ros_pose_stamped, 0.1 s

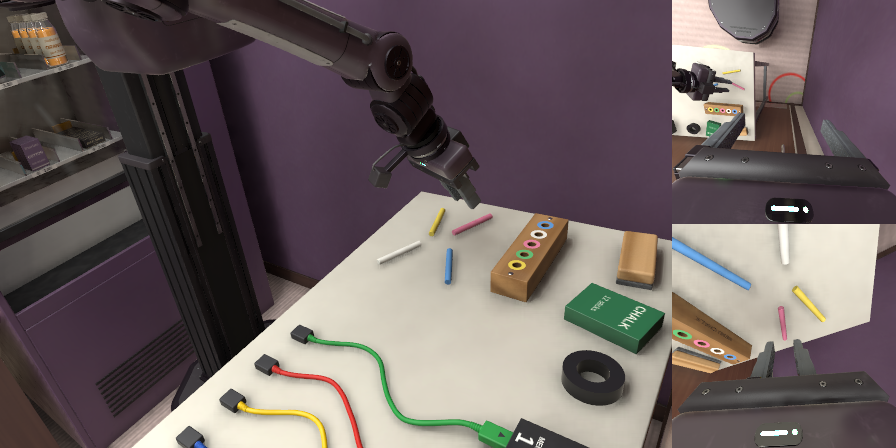R 513 117 64, 20 45 -87, -91 41 0, 27. L 492 348 391, 0 0 -100, 0 100 0, 110. Camera 839 -546 466, -59 64 -50, 78 60 -15
right_pose: {position: {x: 0.5135, y: 0.1167, z: 0.0642}, orientation: {x: -0.524, y: 0.812, z: 0.139, w: 0.216}}
right_gripper: {position: 0.0269}
left_pose: {position: {x: 0.4920, y: 0.3476, z: 0.3912}, orientation: {x: 0.000, y: -1.000, z: 0.001, w: 0.001}}
left_gripper: {position: 0.1100}

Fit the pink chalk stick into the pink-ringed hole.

right_pose: {position: {x: 0.5136, y: 0.1174, z: 0.0593}, orientation: {x: -0.526, y: 0.811, z: 0.139, w: 0.216}}
left_pose: {position: {x: 0.4920, y: 0.3476, z: 0.3912}, orientation: {x: 0.000, y: -1.000, z: 0.000, w: 0.000}}
